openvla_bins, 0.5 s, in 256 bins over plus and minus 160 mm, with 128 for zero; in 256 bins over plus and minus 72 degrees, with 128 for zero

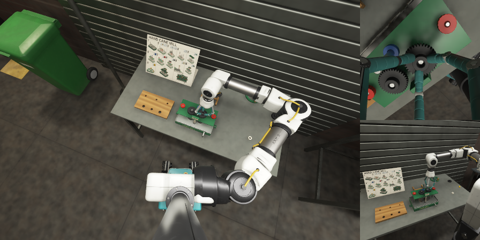R 151 -48 1034, 1 36 93, -6 93 -36, 21, tips 0 -16 199, 13 11 200, -16 7 199. Base. Camera 1146, 0 -36 -93

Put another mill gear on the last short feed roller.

127 130 132 128 128 128 9 128 128 128 128 127 128 129 130 128 128 128 128
